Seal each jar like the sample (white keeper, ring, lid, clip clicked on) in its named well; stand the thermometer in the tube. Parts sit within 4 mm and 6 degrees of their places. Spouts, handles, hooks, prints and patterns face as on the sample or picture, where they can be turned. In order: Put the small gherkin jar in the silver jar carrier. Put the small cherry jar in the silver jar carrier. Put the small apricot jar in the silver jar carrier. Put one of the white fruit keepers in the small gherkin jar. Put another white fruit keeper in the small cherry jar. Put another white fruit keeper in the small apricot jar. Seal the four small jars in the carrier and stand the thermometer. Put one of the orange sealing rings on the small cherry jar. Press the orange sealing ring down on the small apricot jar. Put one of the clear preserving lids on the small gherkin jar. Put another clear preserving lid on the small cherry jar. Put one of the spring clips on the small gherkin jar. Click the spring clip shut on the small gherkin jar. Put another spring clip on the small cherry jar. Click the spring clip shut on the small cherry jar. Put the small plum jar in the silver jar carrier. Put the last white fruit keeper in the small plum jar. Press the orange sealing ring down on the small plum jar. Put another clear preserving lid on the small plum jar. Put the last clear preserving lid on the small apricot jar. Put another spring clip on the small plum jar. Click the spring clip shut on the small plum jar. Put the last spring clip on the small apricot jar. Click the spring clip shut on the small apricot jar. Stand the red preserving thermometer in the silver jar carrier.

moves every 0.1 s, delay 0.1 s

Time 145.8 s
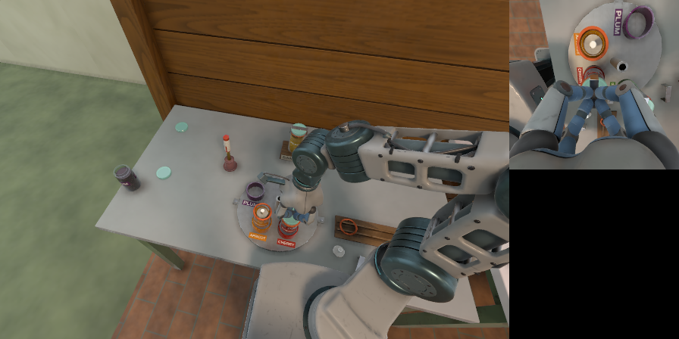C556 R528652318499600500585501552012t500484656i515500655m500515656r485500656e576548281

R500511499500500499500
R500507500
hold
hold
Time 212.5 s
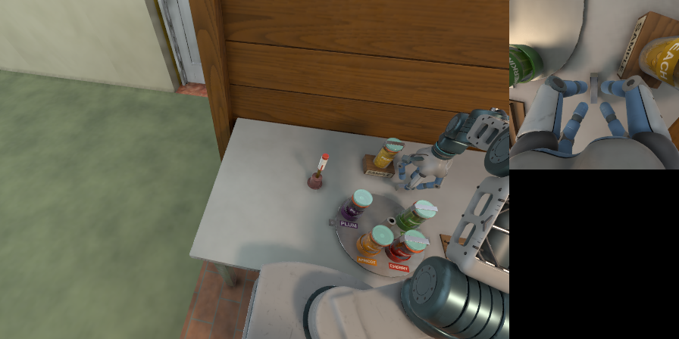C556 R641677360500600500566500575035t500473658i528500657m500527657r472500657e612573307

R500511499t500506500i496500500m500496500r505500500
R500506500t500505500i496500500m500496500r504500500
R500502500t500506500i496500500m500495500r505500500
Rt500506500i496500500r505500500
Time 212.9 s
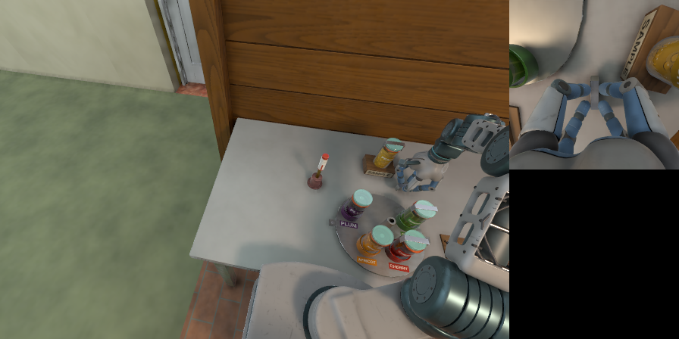C556 R641681360500600500566500575024t500480658i523500657m500522657r478500657e613575307

Rt500500499i501500500m500498500r505500500
Rt500499499i501500500m500501500r505500500
R500501500500501500500t500504499i497500499m500497499r502500499
Rt500509497i490500496m500491496r507500496
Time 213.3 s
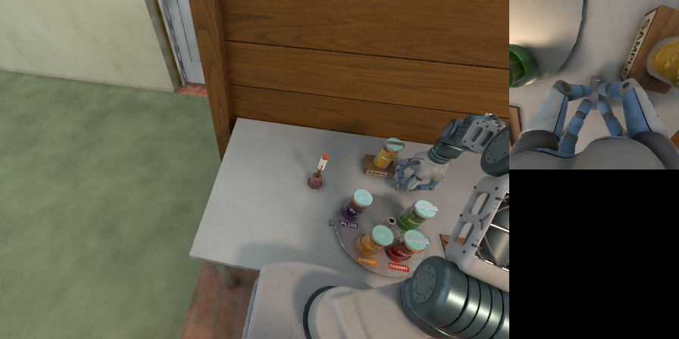C556 R641681360500600500566500575022t500481658i523500658m500522658r481500658e613575307

R499499500m500490496r507500496
R500491500
R500481500r504500498
R498467499500501500500t500504498i494500497m500493497r505500497
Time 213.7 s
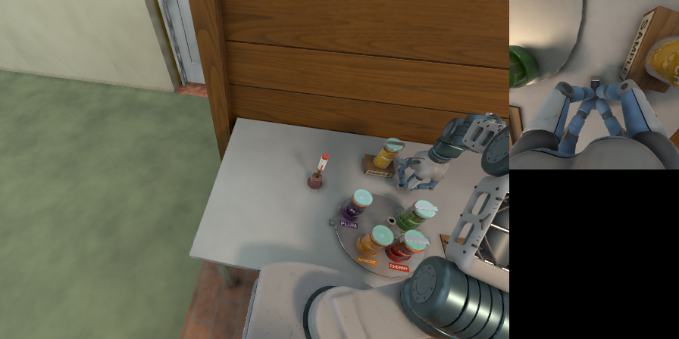C556 R641680359500600500567500574011t500487656i518500656m500517656r485500656e612574307

R494458498500503500500t500505498i493500497m500492497r507500497
R486455495500504500500t500506497i491500496m500491495r508500496
R478456491500505500500t500507497i490500496m500490495r509500496
R470462487500505500500i489500494m500489494r510500494
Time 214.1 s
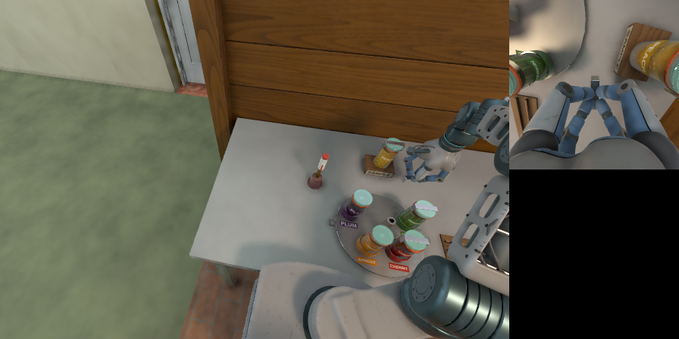C556 R636661358500600500570499571011t500487656i518500656m500517656r485500656e606563298

R464470483499505500500
R458479481499505501500
R455485481499504501500e481486472
R454488480500504501500
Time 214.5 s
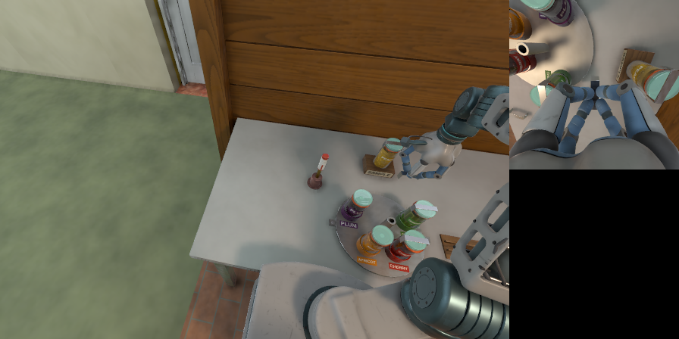C556 R621649351500600500575499566011t500487656i518500656m500517656r486500655e597554287

R453489479500505501500
R452491480499505501500
R453492481499504500500
R454495481499504500500
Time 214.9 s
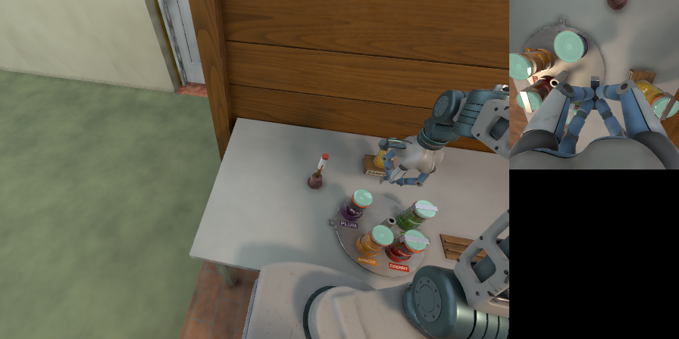C556 R601645342500600500579499561011t500487656i518500656m500517656r486500655e590550275

R457499481500504501500
R468506486500503501500
R480511491499502501500
R491509497
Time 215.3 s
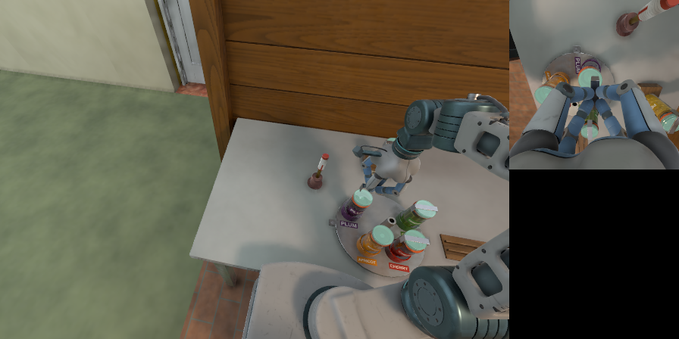C556 R585646335501600501582499557011t500487656i518500656m500517656r486500655e587548271

R497504499
hold
hold
R505501500502499508500
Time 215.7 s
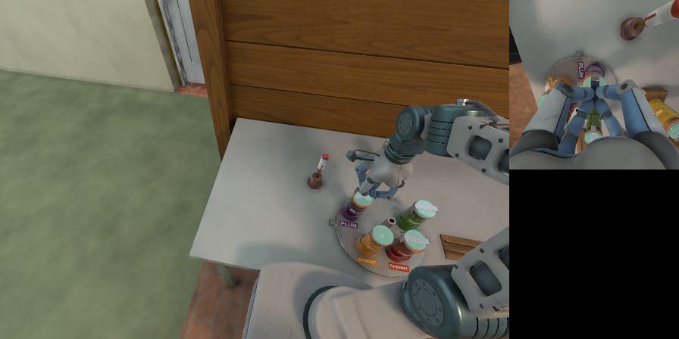C556 R584647334500600500583500556011t500487656i518500656m500517656r486500655e587548271

R508503499503498514500
R508505499502498511500
R503506500501499505500
R497504501
